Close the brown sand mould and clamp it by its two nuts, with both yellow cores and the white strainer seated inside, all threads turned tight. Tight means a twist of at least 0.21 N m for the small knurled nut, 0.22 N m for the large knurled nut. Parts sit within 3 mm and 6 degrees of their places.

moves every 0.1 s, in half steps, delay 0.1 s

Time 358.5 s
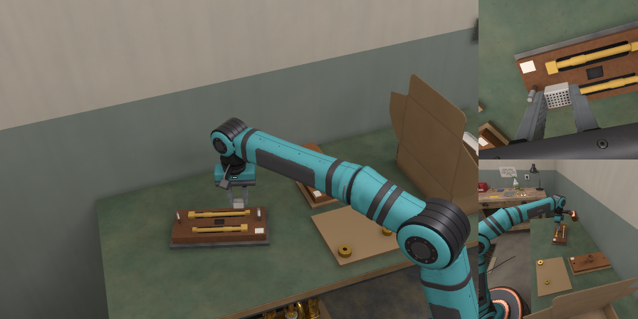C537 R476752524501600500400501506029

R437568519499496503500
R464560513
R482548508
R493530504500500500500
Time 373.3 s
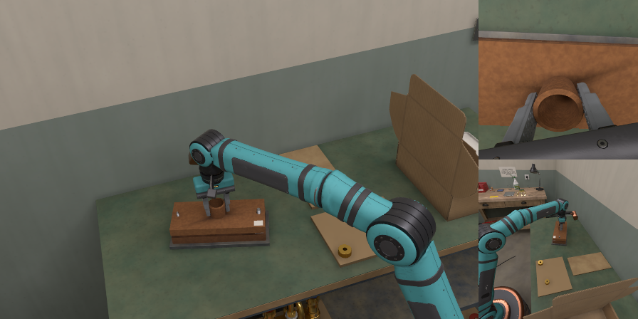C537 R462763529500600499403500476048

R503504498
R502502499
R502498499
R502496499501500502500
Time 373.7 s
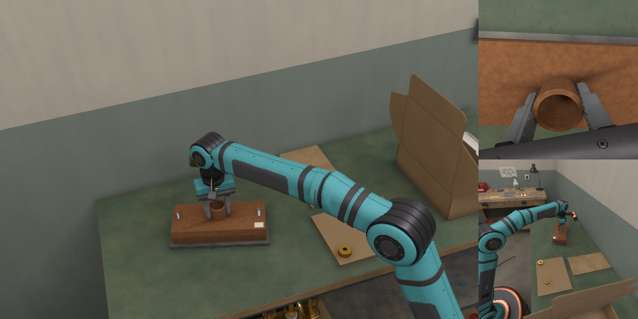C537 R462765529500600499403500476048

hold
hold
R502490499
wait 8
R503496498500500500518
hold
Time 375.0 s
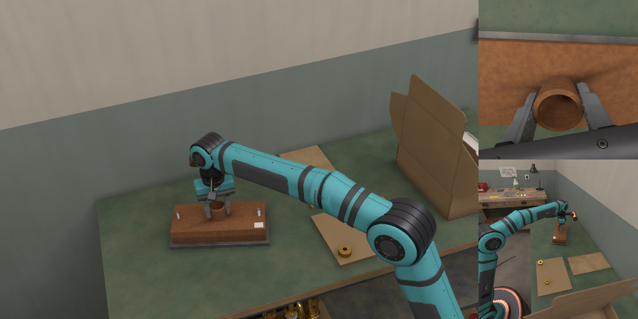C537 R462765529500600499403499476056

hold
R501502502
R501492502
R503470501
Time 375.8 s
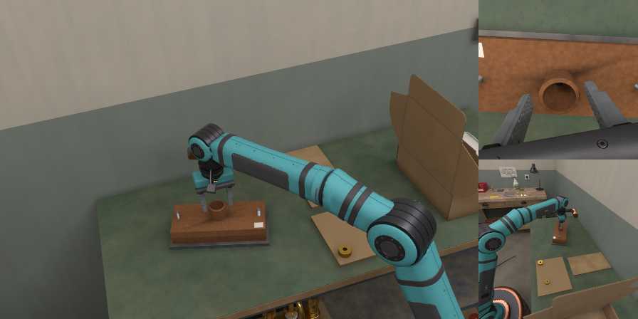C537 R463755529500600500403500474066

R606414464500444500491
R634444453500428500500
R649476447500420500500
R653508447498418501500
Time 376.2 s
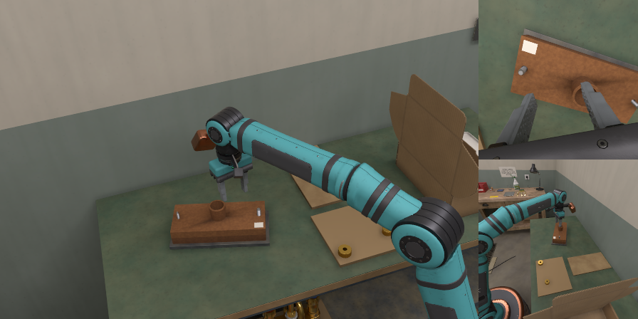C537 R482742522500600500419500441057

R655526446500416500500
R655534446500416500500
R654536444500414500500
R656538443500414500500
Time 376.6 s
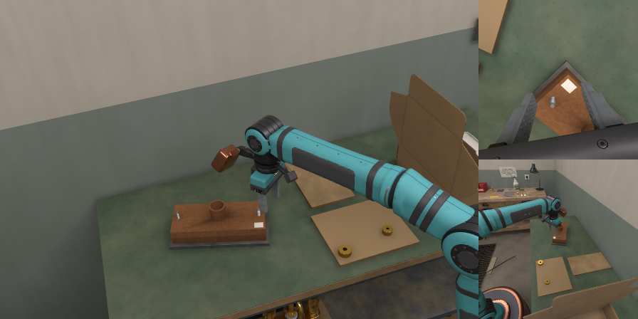C537 R507747513500600500456500410057

R654542444500416500500
R652546445500416500500
R647552448500420500500
R635560450499424498500
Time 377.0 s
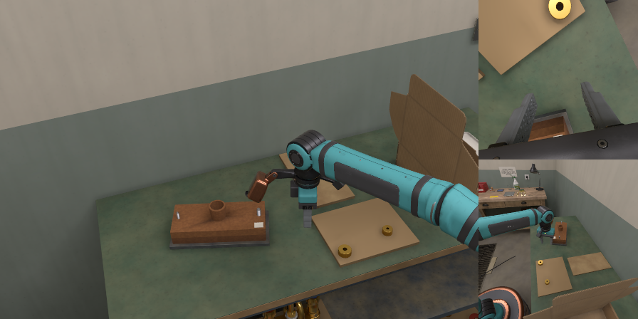C537 R532755505499600500503500400057

R620566456499434498500
R595570465499448498500
R568566474500464500500
R541558484500478500500
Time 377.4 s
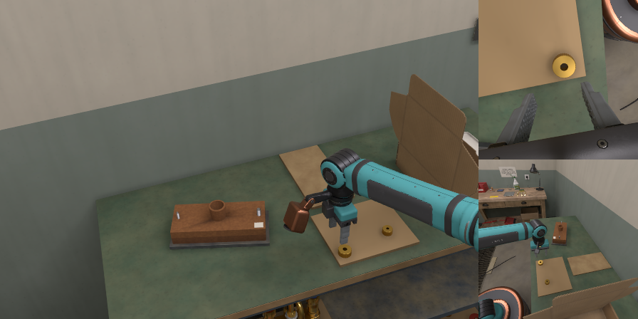C537 R549766498500600500535500406057

R520544491
hold
R503510498
hold
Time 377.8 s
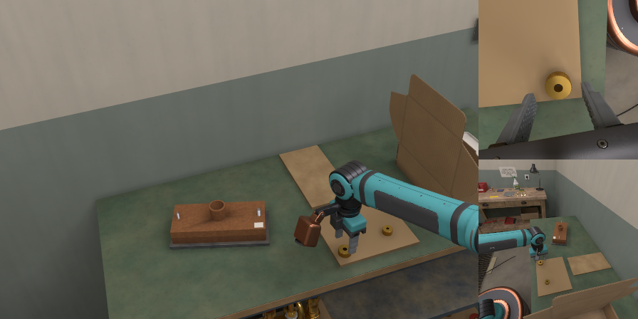C537 R552772498500600500540500408057

hold
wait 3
R499498498
hold
hold
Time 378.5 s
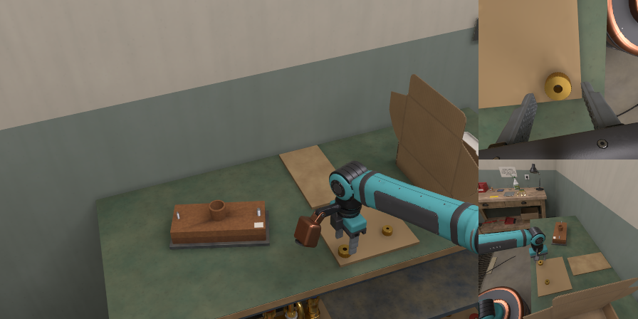C537 R552772497500600500539500408057

R500498500
hold
hold
R502518499500498500500
R501536497
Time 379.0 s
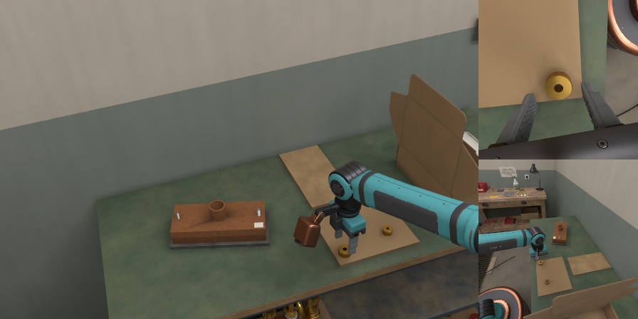C537 R552772498500600500539500408057

R501548497
R499542498
R502526499
hold
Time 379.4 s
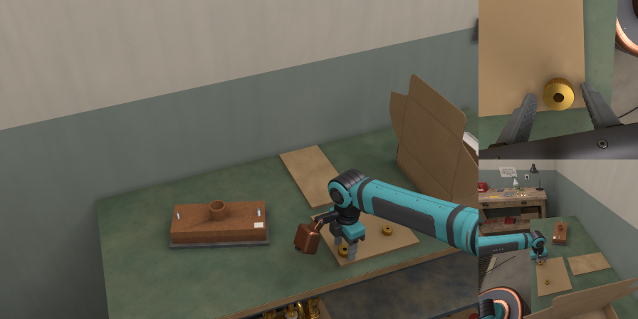C537 R552780497500600500540500408057

hold
hold
hold
R500498500500500500471
hold
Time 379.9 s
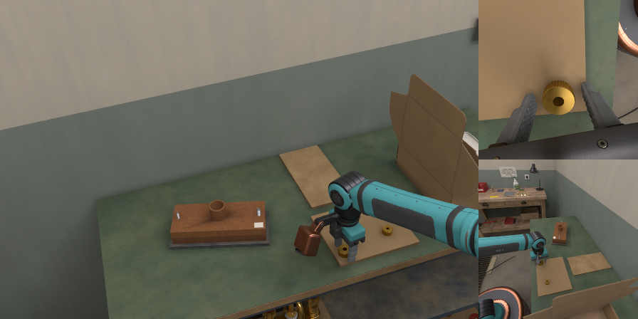C537 R552780498500600500540500408054

hold
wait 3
R501484497
R499464498
R489432504500492500500
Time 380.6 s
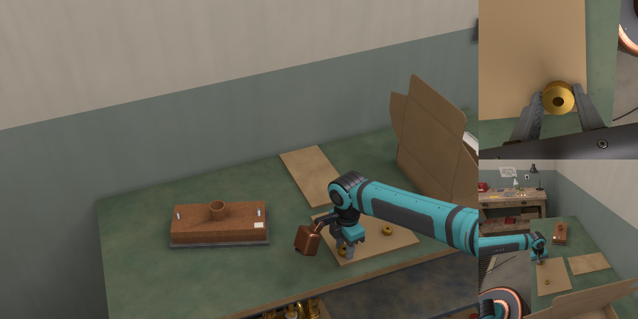C537 R552780498500600500540500408037

R471406514500476500500
R445394528500456500500
R423398538500438500500
R407410547500426500500
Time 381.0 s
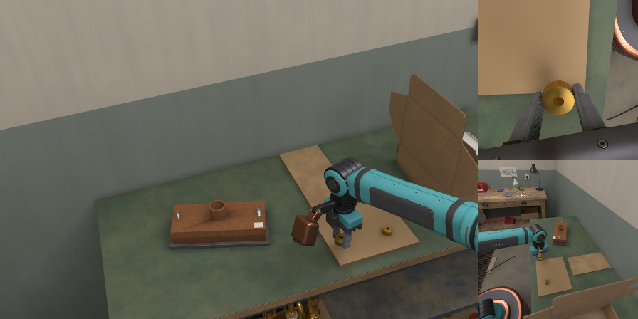C537 R546765500500600500553500415037

R400426551500420500500
R398436552500420500500
R397444553500420500500
R398448552500420500500
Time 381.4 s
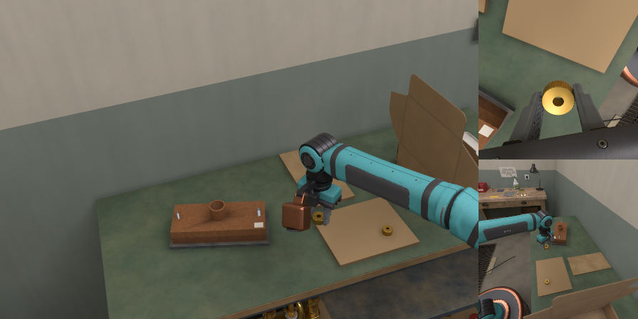C537 R530753509500600500585500447037

R397454550500418500500
R397462550500418500500
R398472552500420500500
R400490551501422502500
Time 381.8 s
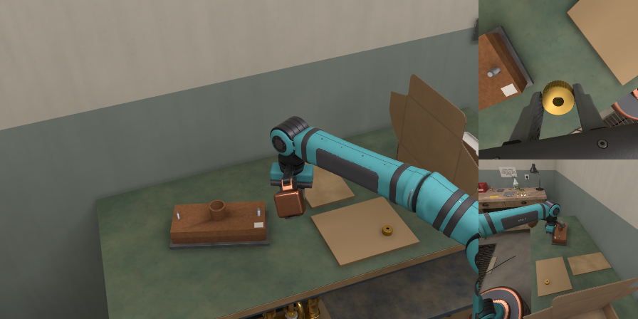C537 R513746517501600500600499491037

R407514547501426502500
R419538540501434502500
R435554531500448500500
R455560523500464500500
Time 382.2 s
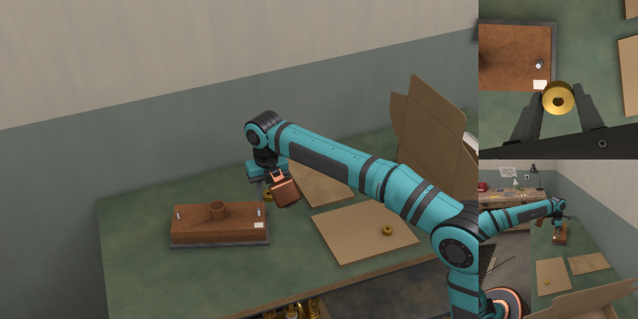C537 R497749525500600500595500532037

R476554514500480500500
R491540505501490502500
hold
hold
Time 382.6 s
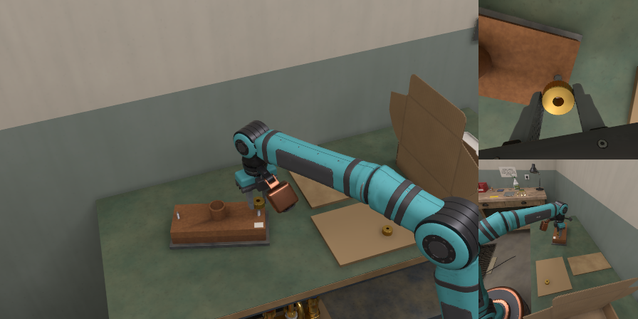C537 R493758527500600500590500544037

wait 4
R503496501
hold
hold
R503498501
R502502503
R501504506
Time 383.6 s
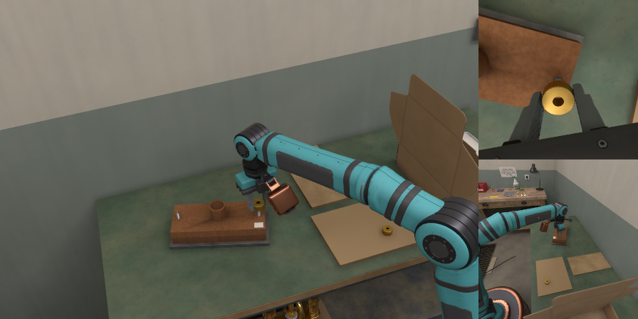C537 R493759528500600500590500544037

R501508506
R502508503
R502508499
R502508499
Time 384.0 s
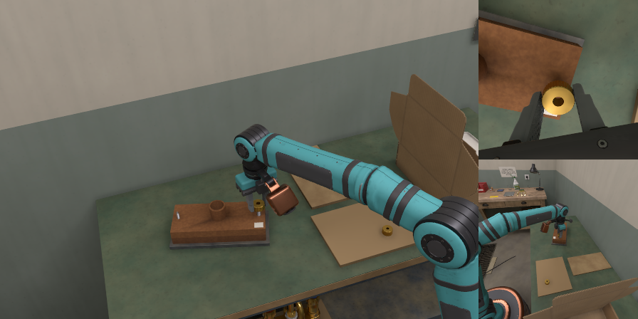C537 R493761529500600500590500544037

R502508499
R502510499
R502510499
R502510499
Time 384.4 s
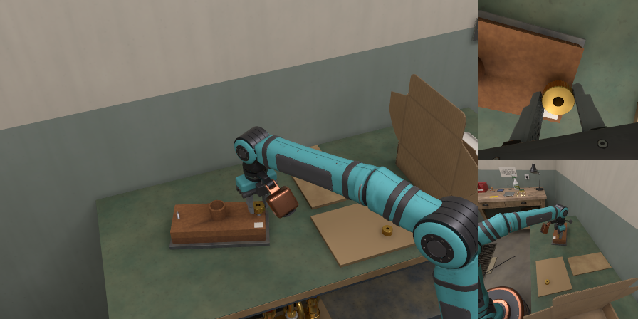C537 R492763529500600500590500544037

R502508499
R502508499
R502508499
R502506499
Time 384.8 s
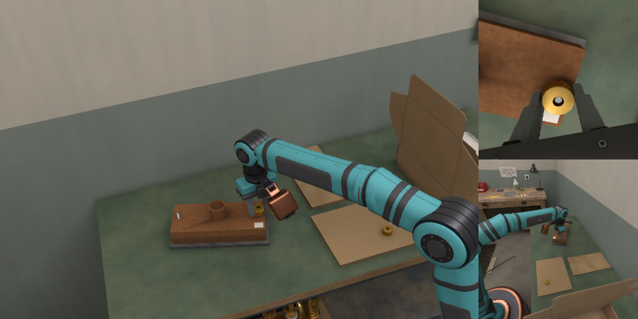C537 R492765529500600500590500544037

hold
R502500499
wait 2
R502502499500516500500
R502502499500538500500
R502502499500578500500
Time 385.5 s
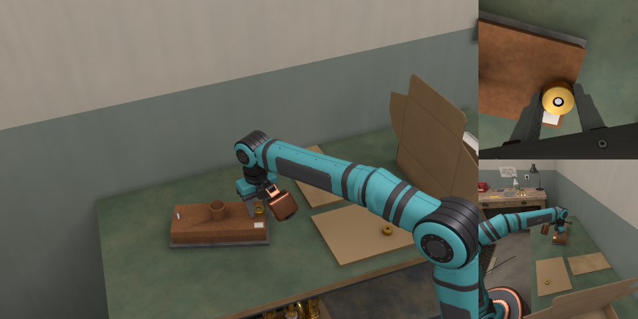C537 R492765528500600500590500543037

R502502499500610500500
R502502499500634500500
R502502499500644500500
R502502499500648500500
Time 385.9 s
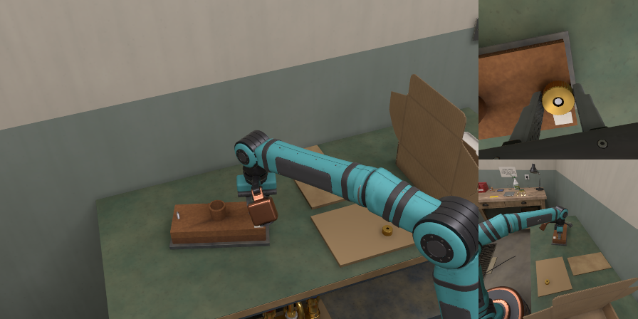C537 R492765528500600500598500482037

R502502499500648500500
R502502499500648500500
R502502499500648500500
R502502499500648500500
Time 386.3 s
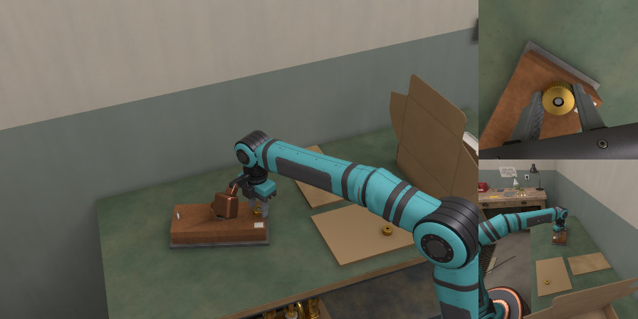C537 R493765528500600500552500415037

R502502499500648500500
R502500499500648500500
R502500499499648498500
R502500499499648498500
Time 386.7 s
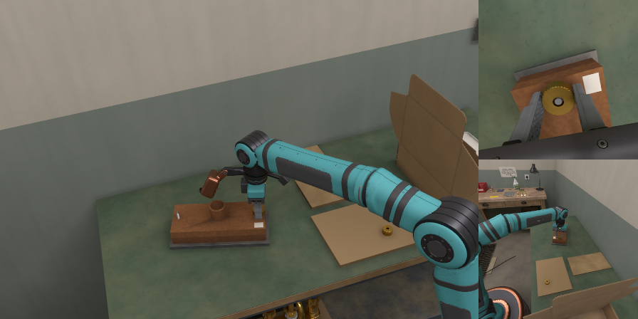C537 R493765528500600500472500404037

R502500499500646500500
R503500501502646499500
R503500501502646499500
R503500501502648499500
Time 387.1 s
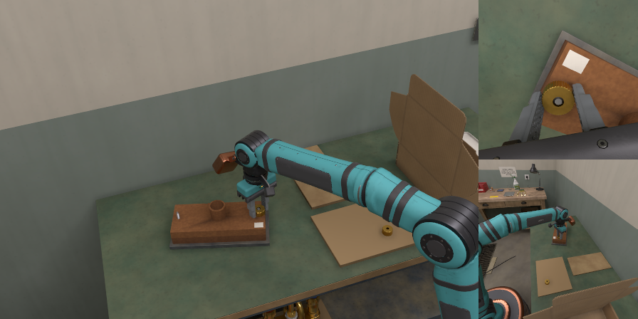C537 R493765528500600499415500447037

R503500501502648499500
R503500501501648497500
R503500501501648497500
R503500501501648497500
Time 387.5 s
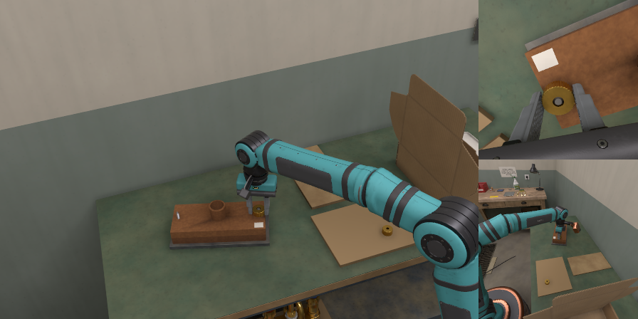C537 R492765528499600500407500538037

R503500501501648497500
R503500501499648498500
R503500501499648498500
R503500501499646498500
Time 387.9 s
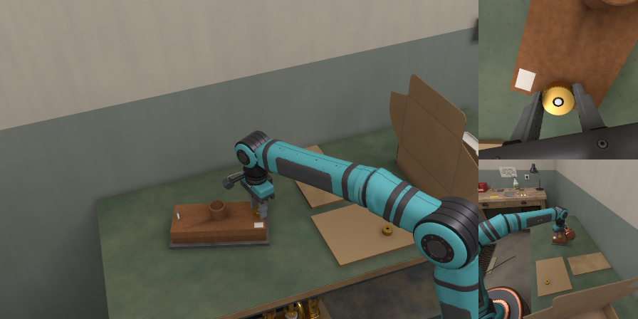C537 R492765528499600500466500594037

R503500501499640498500
R503498501499600498500
R503498501499556498500
hold
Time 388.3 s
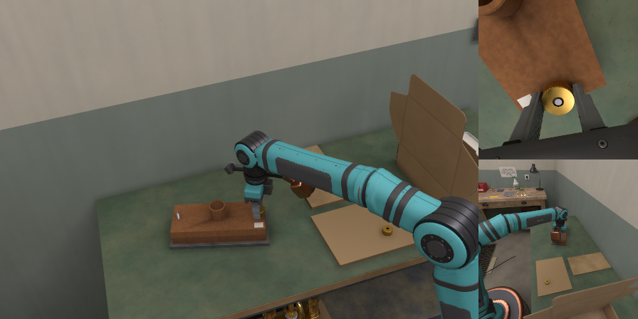C537 R492765528500600500536500593037

hold
hold
hold
R503498501500484500510
R503498501500462500509
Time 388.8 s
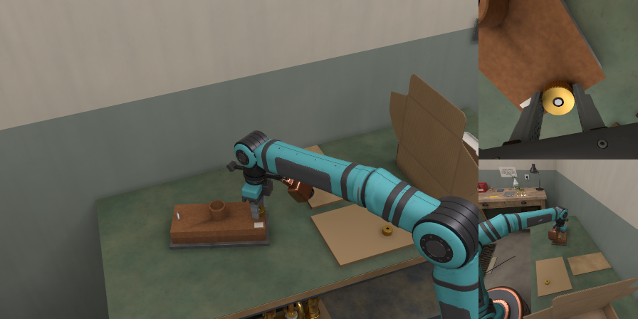C537 R492765528500600500540500592037

R503496501500424500500
R502496499498390501500
R501496497498366501500
R502498499499356503500
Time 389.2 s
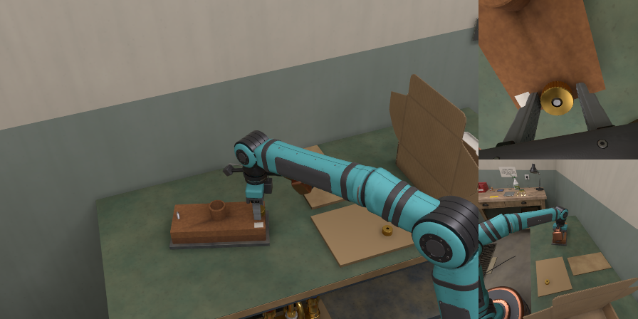C537 R492765529501600500507500600046

R502498499501354502500
R503496498501354502500
R503496498501354502500
R502496499501354502500
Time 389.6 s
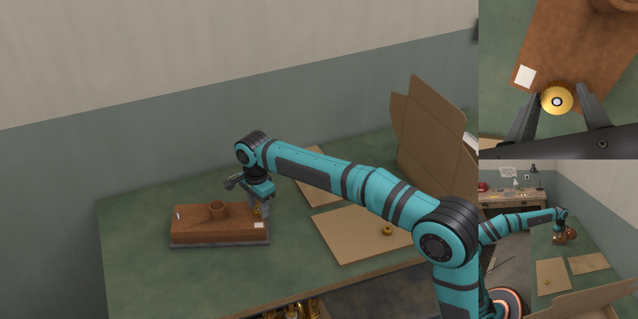C537 R492766529500600499431501573046

R502496499501354502500
R502498499501354502500
R502498499501354502500
R502498499500354500500
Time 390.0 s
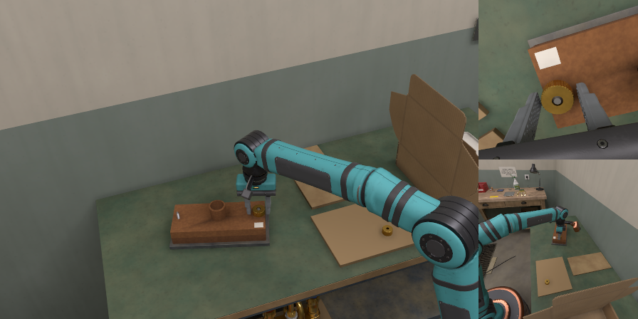C537 R492765529500600500401500487046

R502496499498354501500
R503496498498354501500
R504498500498354501500
R504498500499354503500
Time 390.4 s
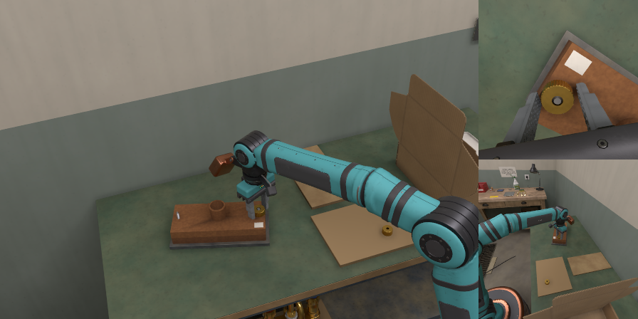C537 R492765528501600500443500418046

R502498499499354503500
R502496499498354501500
R502496499500354500500
R502498499500354500500
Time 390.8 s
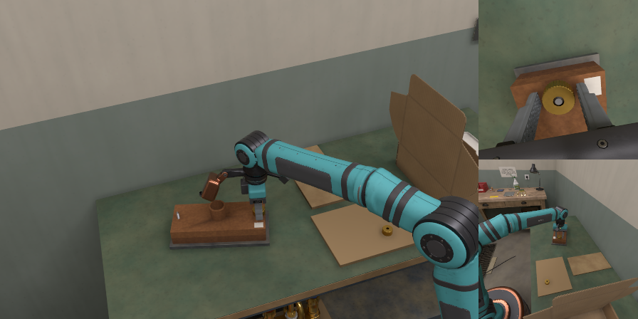C537 R492765528500600500522500403046

R502498499498354501500
R502498499498354501500
R503498501498354501500
R503498501500354500500
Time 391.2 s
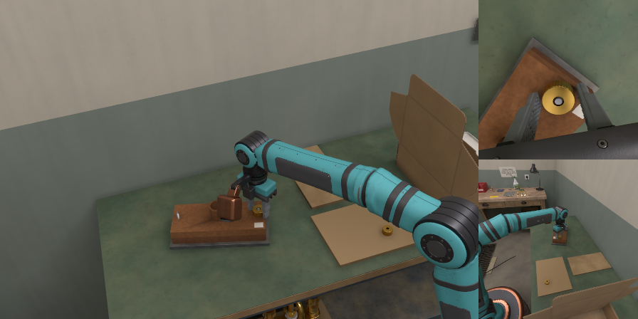C537 R492765529500600500587500451046

R502496499500354500500
R502496499500364500500
R502498499500416500500
R502500499500484500482
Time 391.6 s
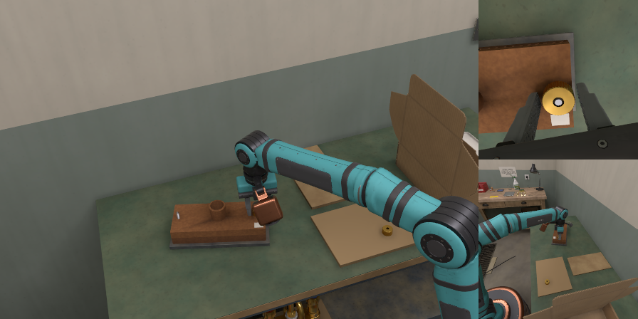C537 R492765529500600500598500521046

R502500499499558498500
R502498499499608498500
R502498499499634498500
R502498499502644499500
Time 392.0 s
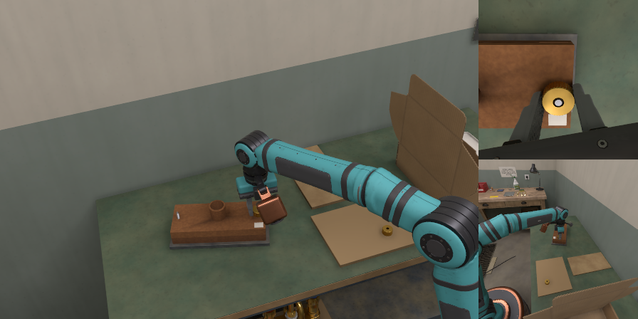C537 R492766529500600499600500502037

R502498499502646499500
R502498499502646499500
R502498499500646500500
R500498500500646500500
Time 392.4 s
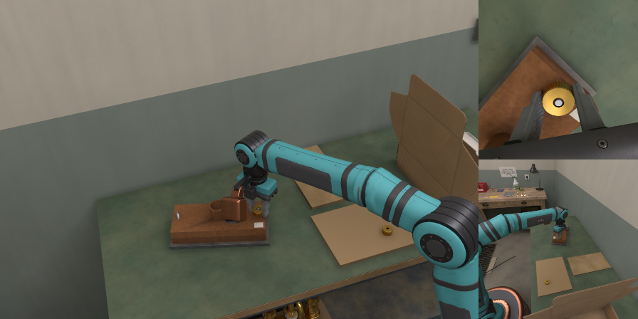C537 R493766529500600500576499435037

R500498500500646500500
R500498500502646499500
R500498500502646499500
R500498500502646499500
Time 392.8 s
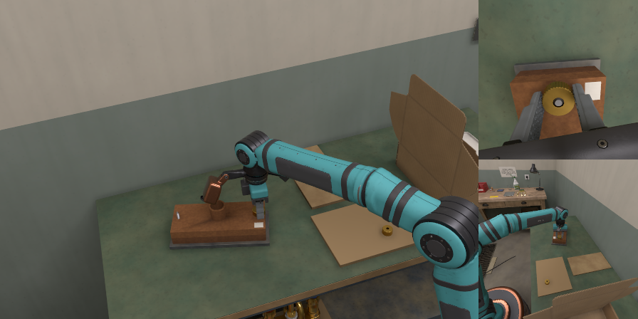C537 R493766528501600499492499400037

R500496500503648501500
R500496500503648501500
R500496500502646499500
R501496502502646499500
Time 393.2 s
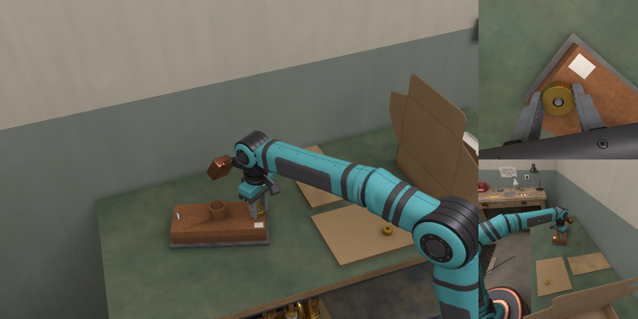C537 R493766528500600499420500439036

R501496502502646499500
R501496502502646499500
R501496502502646499500
R501496502501646497500
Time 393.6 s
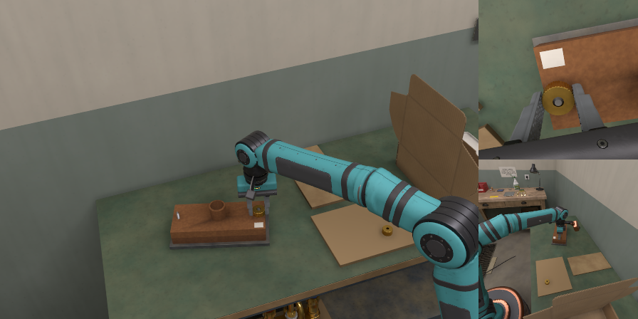C537 R492766528500600499400500508036

R503496501501646497500
R503496501501646497500
R503496501501646497500
R503496501501646497500
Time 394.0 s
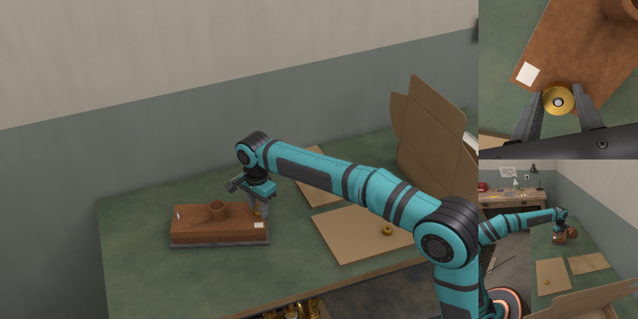C537 R492766528499600500439500579036

R503496501499646498500
R503496501499638498500
R503496501499600498500
R503496501499556498500
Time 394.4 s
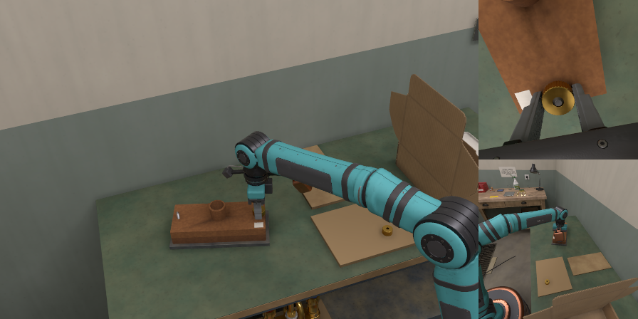C537 R492766528500600500517500599036

hold
hold
hold
hold
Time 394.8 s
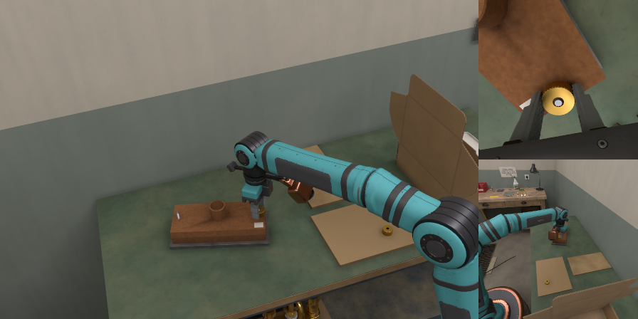C537 R492766528500600500541500591036

R503496501500482500510
R503496501500460500500
R502496499498422501500
R502498499498388501500
R502498499500366500500
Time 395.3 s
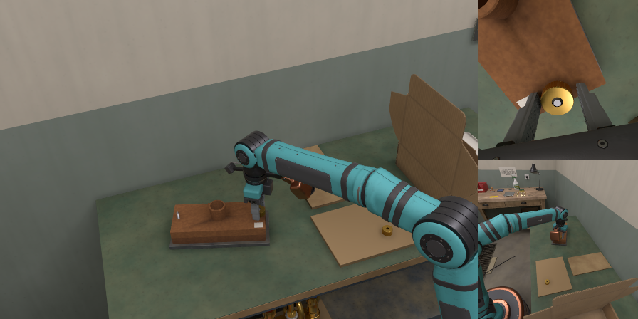C537 R492766529500600500516500599046

R502498499500356500500
R502496499501354502500
R502496499501354502500
R502496499501354502500
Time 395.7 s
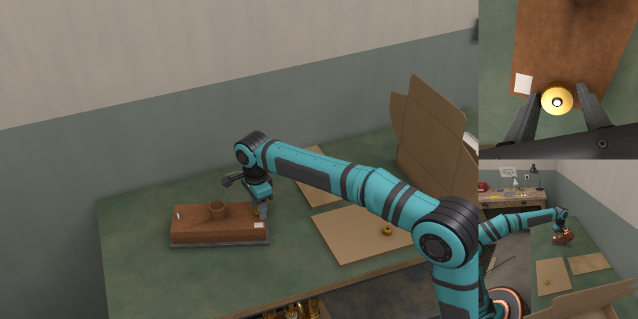C537 R492766529501600499448501585046

R503498498501354502500
R503498498500354500500
R503498498500354500500
R502496499501354502500
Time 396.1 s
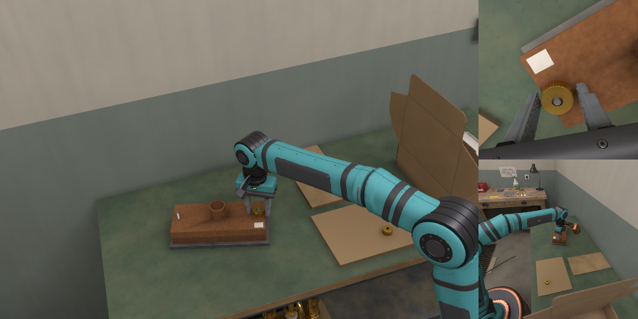C537 R492766529500600500402501519046

R502496499499354503500
R503496501499354503500
R503498501498354501500
R502498499498354501500
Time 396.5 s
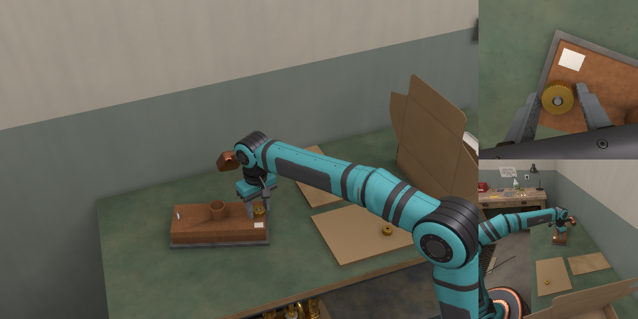C537 R492766529500600500427500432046

R502498499498354501500
R502498499498354501500
R502496499499354503500
R502498499501354502500
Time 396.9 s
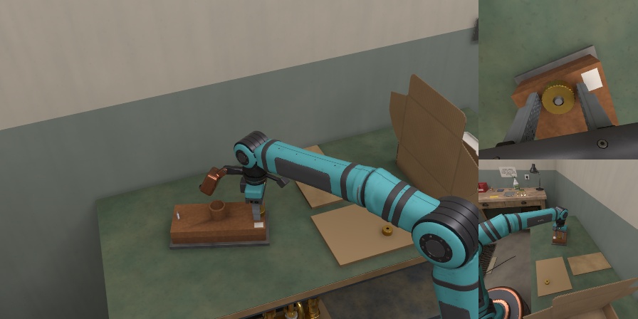C537 R492766529501600500502500400046

R502496499500354500500
R503498498500354500500
R502498499497354499500
R503498501498354501500
